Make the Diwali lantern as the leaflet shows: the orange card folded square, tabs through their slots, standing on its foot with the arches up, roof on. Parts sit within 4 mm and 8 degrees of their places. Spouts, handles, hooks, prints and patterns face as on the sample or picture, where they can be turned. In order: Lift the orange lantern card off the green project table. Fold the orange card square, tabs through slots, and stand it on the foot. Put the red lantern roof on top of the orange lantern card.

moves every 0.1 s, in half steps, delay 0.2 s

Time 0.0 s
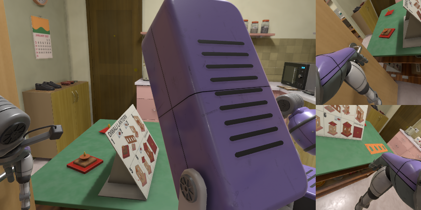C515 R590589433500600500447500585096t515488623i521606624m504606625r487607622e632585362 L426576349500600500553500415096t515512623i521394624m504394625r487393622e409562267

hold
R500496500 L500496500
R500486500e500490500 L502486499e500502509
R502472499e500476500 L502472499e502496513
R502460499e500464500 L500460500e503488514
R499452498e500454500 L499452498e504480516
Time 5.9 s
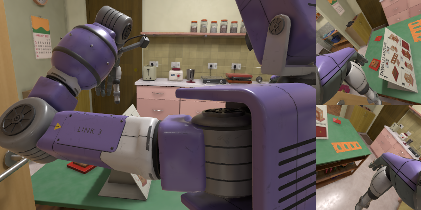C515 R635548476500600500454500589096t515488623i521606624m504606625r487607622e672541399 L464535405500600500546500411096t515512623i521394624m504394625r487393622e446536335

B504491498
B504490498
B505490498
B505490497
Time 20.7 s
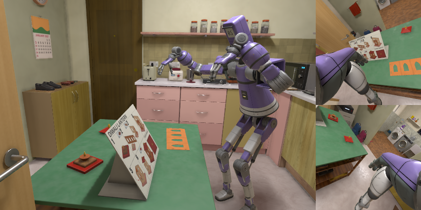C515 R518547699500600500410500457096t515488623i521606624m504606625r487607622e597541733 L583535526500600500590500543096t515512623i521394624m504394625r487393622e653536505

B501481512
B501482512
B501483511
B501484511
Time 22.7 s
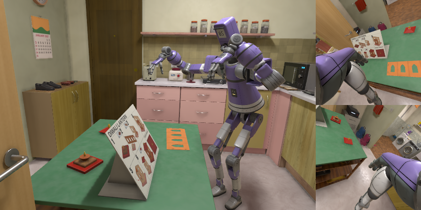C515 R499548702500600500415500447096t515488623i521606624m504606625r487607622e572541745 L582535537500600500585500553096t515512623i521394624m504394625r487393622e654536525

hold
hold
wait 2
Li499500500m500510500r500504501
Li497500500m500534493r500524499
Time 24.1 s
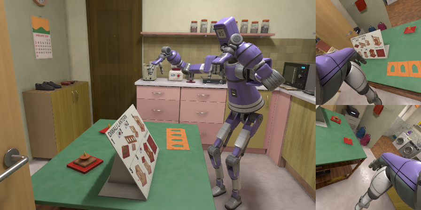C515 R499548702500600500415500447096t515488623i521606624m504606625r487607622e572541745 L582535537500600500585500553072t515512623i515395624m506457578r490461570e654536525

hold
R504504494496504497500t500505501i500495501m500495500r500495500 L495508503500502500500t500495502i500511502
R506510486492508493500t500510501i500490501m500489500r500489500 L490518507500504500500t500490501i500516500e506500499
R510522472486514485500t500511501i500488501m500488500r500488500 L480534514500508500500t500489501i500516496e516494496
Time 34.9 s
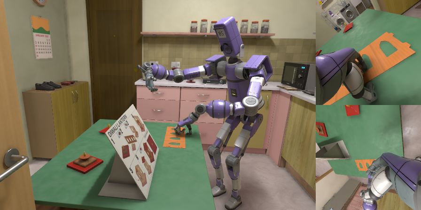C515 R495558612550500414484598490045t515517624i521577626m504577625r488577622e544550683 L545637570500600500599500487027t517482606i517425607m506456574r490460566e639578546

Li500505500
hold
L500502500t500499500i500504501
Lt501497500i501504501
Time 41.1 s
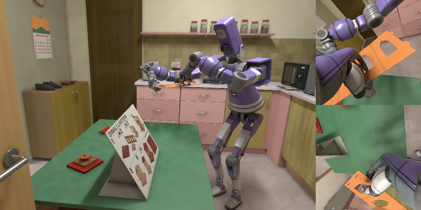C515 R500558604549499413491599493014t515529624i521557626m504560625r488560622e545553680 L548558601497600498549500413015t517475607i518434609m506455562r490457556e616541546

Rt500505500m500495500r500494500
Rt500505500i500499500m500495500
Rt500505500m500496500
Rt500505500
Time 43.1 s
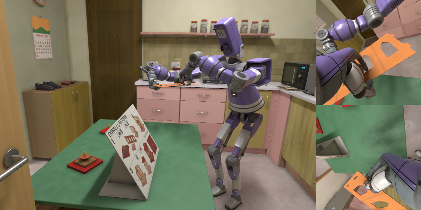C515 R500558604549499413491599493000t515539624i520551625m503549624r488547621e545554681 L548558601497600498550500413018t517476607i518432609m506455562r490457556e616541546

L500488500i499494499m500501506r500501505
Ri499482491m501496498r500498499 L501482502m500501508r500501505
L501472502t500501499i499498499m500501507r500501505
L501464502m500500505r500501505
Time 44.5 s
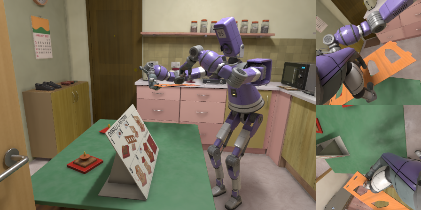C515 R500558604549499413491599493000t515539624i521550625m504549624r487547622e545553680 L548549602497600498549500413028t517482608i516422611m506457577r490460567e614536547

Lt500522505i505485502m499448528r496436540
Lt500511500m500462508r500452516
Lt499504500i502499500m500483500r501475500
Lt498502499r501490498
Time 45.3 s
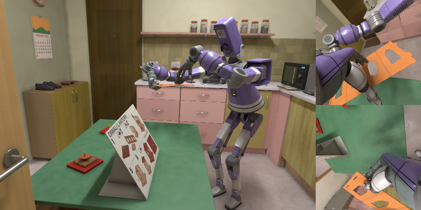C515 R500558604549499413491599493000t515539624i522550625m504549624r487547621e545553680 L548549602497600498549500413096t515513623i521394624m504394625r488394622e614536547

L520498494517502511500t500487501i500512500m500512500r500511500
L529498490524504517500i500512500m500512500r500511500
L538500487533506521500i500511500m500512500r500511500
L545500483540506526500t500497498i500510500m500512500r500511500
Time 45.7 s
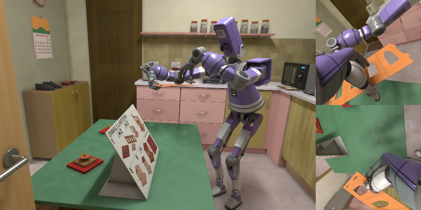C515 R500558604549499413491599493000t515539624i522550625m504549624r487547621e545553681 L551548601491599506548510413073t515498627i521412626m504408625r488407622e617539544

Ri497481491m501497499 L548500484544506529500t500492499i500505500m500511500r500512500
L551502485547506530500t500490500i500504500m500505500r500505500e592588478
L548506489547508530500t500489500m500503500r500505500
L546512492548508532500t500497500i500504500m500502500
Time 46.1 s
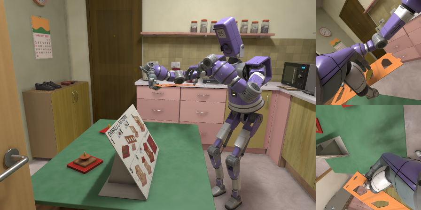C515 R500558604549499413491599493000t515539624i522550625m504549624r487547622e545553680 L560548599473590534539543419053t515491624i521423626m504423625r488421622e632555537

L540520495548508532500i500501500
L536524500547508530500t500501500
L530530505547508530500t500494499i500502499m500501499
L528534510548508532500t500497500i500499500m500499500
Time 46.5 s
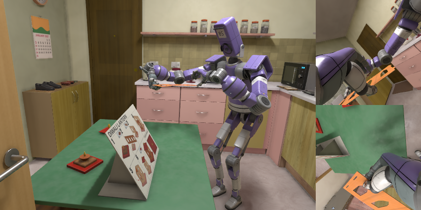C515 R500558604549499413491599493000t515539624i522550625m504549625r487547621e545553681 L568550599457565562522574437045t515486624i521426626m504425625r488424622e649574539

L525536510547506530500t500498500i499500500m499500500
L523534511544506529500i500498500m500499500
L519532511538506526500t500499500i500499500
L514526511531506520500e509538565
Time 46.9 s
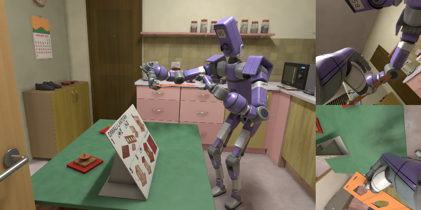C515 R500558604549499413491599493000t515539624i522550625m504549625r487547621e545553681 L574555601450531581501594465042t515482624i521426625m504425625r488424622e659594555

L509516509521504514500
Rt502525489i497480490 L507510505513502509500
hold
hold
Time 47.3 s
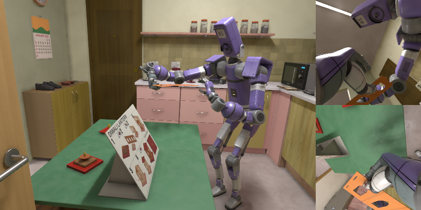C515 R500558604549499413491599493000t515539624i522550625m504549625r487547621e545553680 L576558603449507586487598484042t515482624i521425625m504424625r488424622e661603569

hold
L496502509t500495500i500505500m500504500r500505500
L489504519
L483506529i500505500m500504500r500506500
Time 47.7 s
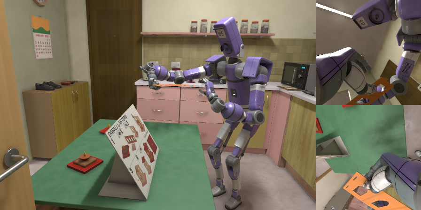C515 R500558604549499413491599493000t515538624i521549625m504549625r487547621e545553680 L577558603449506586486598486042t515482624i521425625m504425625r488425622e661604571

L482506534t500496500i500505500m500504500r500506500
L482504531i500505500m500504500r500506500
L483502529t500496500i500505500m500504500r500506500
L487502522t500496500i500505500m500504500r500506500
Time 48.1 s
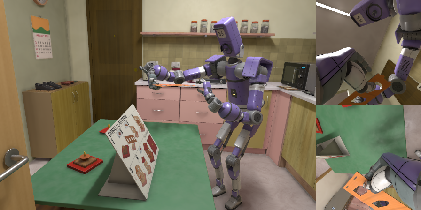C515 R500558604549499413491599493000t515538624i521549625m504549625r487547621e545553681 L574560609450506586486598486030t515476624i521432625m504430625r488433622e659604574

Rm500498499 L492500515t500496500i500505500m500504500r500506500
L495500507t500496500i500505500m500504500r500506500
L499500503t500496500i500505500m500504500r500506500
Lt499496500i500505500m500504500r500506500
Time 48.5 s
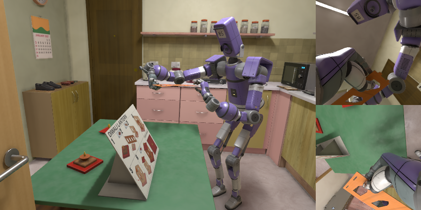C515 R500558604549499413491599493000t515538624i521549625m504549625r487547622e545553680 L571560613450506586486598485020t516471624i521438625m504435625r488440622e657605576

Lt499496500i500505500m500504500r500506500
Lt500495500i500506500m500504500
Lt500495500i500506500m500504500
Lt500495500m500504500
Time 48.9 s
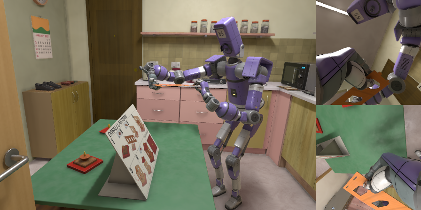C515 R500558604549499413491599493000t515538624i521549625m504549625r487547622e545553680 L571560613449506586486598485009t515467624i521444626m504440625r488447622e657605576

Lt500495500m500504500
Lt500499500m500504500
Lm500505500
Lt500493498i500506498m500500499r500504500
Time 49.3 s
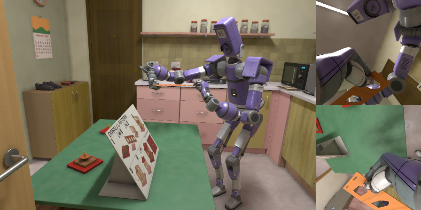C515 R500558604549499413491599493000t515538624i521549625m504549625r487547621e545553680 L571560613449506586486598485001t515462625i521448626m504445625r488449622e657605576

Ri497480489m500498500r502495498 Lt502481493i499512495m500502498
Lt503472488i498517493m500504497
Lt503471487i498518492r501506497
R498500501499500503500 L499500498504500498500m500504498
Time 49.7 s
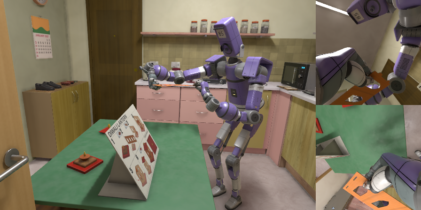C515 R500558604549499413491599493000t515538624i521549625m504549625r488547622e545553680 L571560613449506586486598485000t515460624i522449626m504449624r487451623e657605576

R496498500496502506500t502526488r500496498 L496500497506502495500r501507497
R494494501492504515500 L494498492509502487500i498519491r501505497
R493494499489506523500 L490496489512502480500e506496490
R491492500486506530500 L489496488514504475500
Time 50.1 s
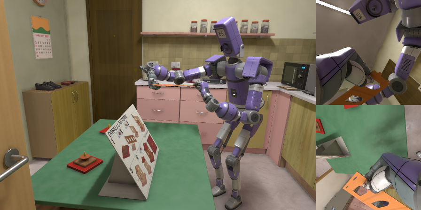C515 R500557604548499412488599492000t515538624i521549625m504549625r488547622e545554681 L571560613450505587489599488000t515460624i520449626m504449623r487452622e657605577

R491490500483506533500 L486494485517504471500
R490490503482508534500 L485494483519504470500
R492490502484508535500 L484494481519504470500
R493492504484508535500 L482496482518504469500
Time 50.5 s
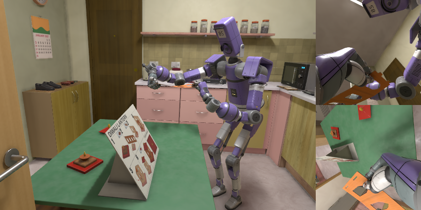C515 R498556604545500411466592483000t516538624i521549625m504549625r487547622e546559686 L568559610453504588507600499000t515460624i522449626m504449623r487452622e658604575

R495490503484508535500 L479496481518504469500
R496492505484508535500 L479496481518504469500
R497490504485506537500 L478496480518504469500e503488471
R497492504485506537500 L478496480516504469500
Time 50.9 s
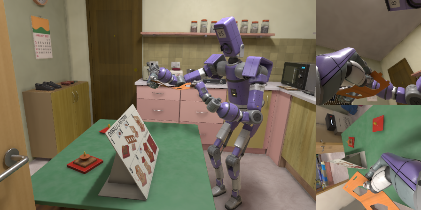C515 R496554604540500408443579476000t516538624i521549625m504549625r487547622e549565692 L565558606457502590529595511000t515460624i522449626m504449623r487451622e658604572

R499492503484506535500 L477496481515506468500
R499494503485506537500 L474496480517506467500
R502494504487506536500e519526520 L474498480515504468500
R504494503487506536500 L474498480515504468500
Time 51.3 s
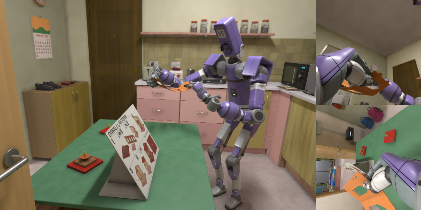C515 R496552605536500407424558471000t516538624i521549625m504549625r487547622e553571696 L560557602461501592550584520000t515460624i522449626m504449623r487451622e659601566

R505494504487506536500 L474498480515506468500
R506494504488506538500 L471498479514506466500
R504496503487506536500 L471500479512506467500
R505498502487506536500 L470500481512506467500e486468464
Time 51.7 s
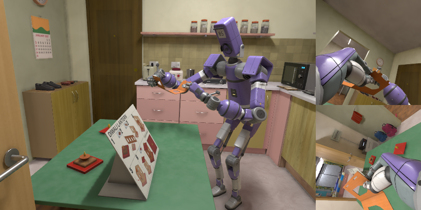C515 R496551606531500405411534471000t516538624i521549625m504549625r487546622e557576699 L555556598465499594569568526000t515460624i522449626m504449623r487451622e657596559

R506498504488506538500 L469500482512506467500
R508498503490506537500 L468500481512506467500
R508498503490506537500 L468500481510506468500
R510498502490504537500 L468502481510506468500
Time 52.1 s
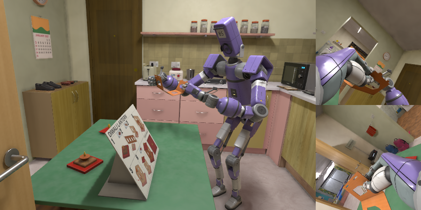C515 R498550606526500404404503474000t516538624i521549625m504549625r487546622e563584699 L548556594470498595585544528000t515460624i522449626m504449623r487451622e653587549

R510500502491504539500 L469502482510506466500
R510502502491506539500t501526489i497479489m500498499 L466502482511506465500
R510504502491506539500 L466504482510506466500
R512502501491504539500 L466506482510506466500
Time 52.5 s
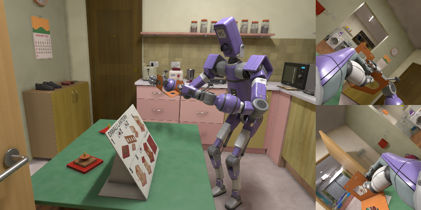C515 R499550607523500403405479477000t516538624i521549625m504549625r487546622e567588696 L542557590473498596594524526000t515460624i522449626m504449623r487451622e650580543

R511502499492504538500 L467504483510506466500
R511504499493504539500 L465504484510508466500
R511504499493504539500 L465506484507508465500
R511506499493504539500 L465506484507508465500e461446493
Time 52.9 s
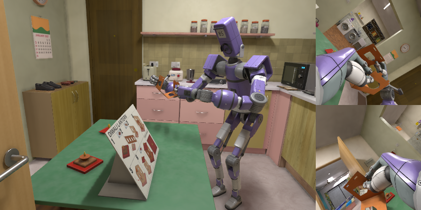C515 R501550607520500402413453483000t515538624i521550625m504549625r487546622e572593690 L535558587477496597597499523000t515460624i522449626m504449623r487451622e644570539

R510506497493504539500 L466506486507506465500e461448498
R510506497493504539500 L466506486507506465500t502472487i497519491r502506497e457454504
R510508497495504539500e502502474 L467510488505506466500
R510508497496504536500e498500487 L469508489505506470500
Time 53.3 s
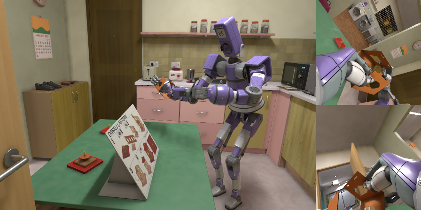C515 R503552607517500401429430488000t515538624i521550625m504549625r487546622e575596681 L528559584482496598595473516000t515460624i522449626m504449623r487451622e636560537

R508506498496504531500e495496491 L475506490502506474500e461482520
R505504497498502521500e495496496 L483504493502504481500
R501502497498502514500 L489502497501502488500
R502502499 L495502498501502493500
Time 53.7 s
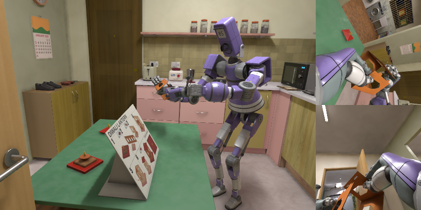C515 R505553606514500401448415493000t515538624i521550625m504549625r487546622e575596677 L522560581485496599588454511000t515460624i520449626m504449623r488451622e627554540

hold
hold
L501500502
hold
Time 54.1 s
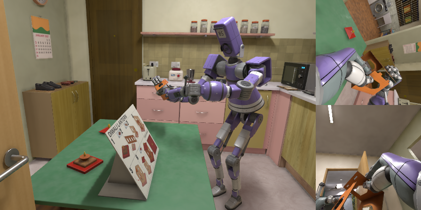C515 R505553606513500401451413493000t515538624i521550625m504549625r487546622e575596676 L521561581486495599586450510000t515460624i520449626m504449623r488451622e624553542

L498496501
L496492500
L496490500
Ri498478488m501498498 L497492499501500497500
L497490499
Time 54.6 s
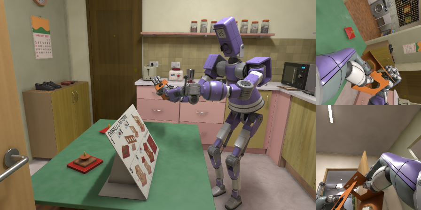C515 R505553606513500401451413493000t515538624i521550625m504549625r487546622e575596676 L521560581486495599586450510000t515460624i520449626m504449623r488451622e624553542

L496490500
L496492500
L496494500
L498494501
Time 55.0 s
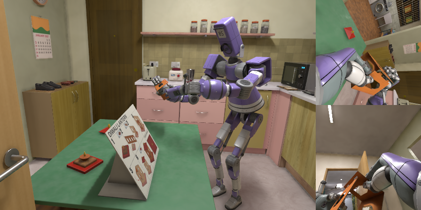C515 R505553606513500401451413493000t515539624i520550625m505549625r487546622e575596676 L520558580486495599586449510000t515460624i520449626m504449623r488452622e623551542

L501494502
L503494501
Ri499479488m500498499 L503496501
L500496500r501505498
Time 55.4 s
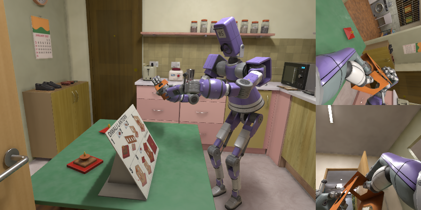C515 R505553606513500401451413493000t515539624i520550625m505549624r487546622e575596676 L520557581486495599586449510000t515460624i520449626m504449623r488452622e623551542

L496498500
L493496499
L493496499
hold
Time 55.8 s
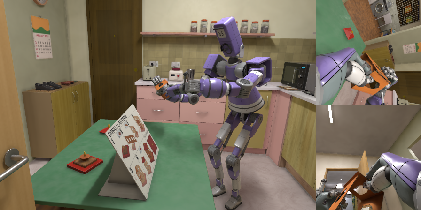C515 R505553606513500401451413493000t515539624i520550625m505549625r487546622e575596676 L520556580486495599586449510000t515460624i520449626m504449623r488452622e623550542

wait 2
Lt501486495i500510496m500502499r500502499
Ri498478488m500499500 L499500498t500499500i500501500m500501500r500501500
L500500496t500501500i500499500m500499500r500499500
L501500493t500501500i499499500m500498500r500498500
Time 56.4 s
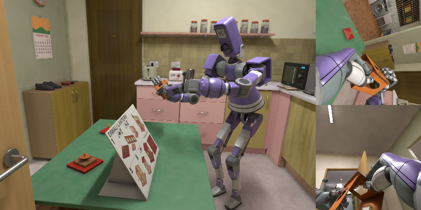C515 R505553606513500401451413493000t515539624i521550625m505549625r487546622e575596676 L519555580486495599586449510000t515461625i521449626m504449623r488452622e622550543

L503500487t500501499i500494501m500497500r500497500
L502500479t500501499i500495500m500496500r500497500
L504502464t500507499i500486499m500491501r501490500
L506502454t500513500i500480498m500486501r500485500
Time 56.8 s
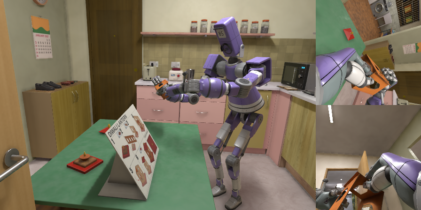C515 R505553606513500401451413493000t515538624i521549625m505550625r487547622e575596676 L519555578486495599586449510001t515464625i520448626m504447623r488449622e622550543

L506502459t500512500i500483498m500485501r500483500
L503500471i500491500m500491501
L502502486
hold
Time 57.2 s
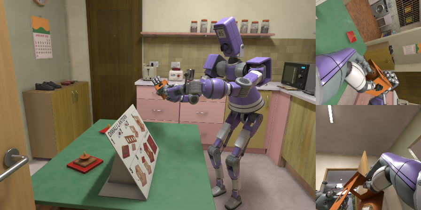C515 R505553606513500401451413493000t515538624i521549625m505550625r487547622e575596676 L520556570486495599586449510032t515476624i520429625m504430625r488431622e621549543

Li501501500m500499500
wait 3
B500498501
B501497502
B501496502
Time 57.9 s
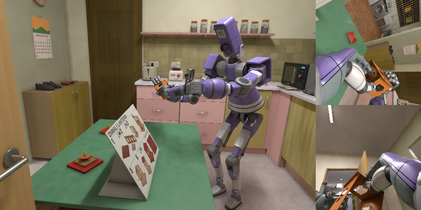C515 R505553606513500401451413493000t515538624i521549625m505550625r487547622e575596676 L520556569486495599586449510033t515477624i521429625m504429625r488429622e621549543

B501495502
B501493503
B502492504
B502491505
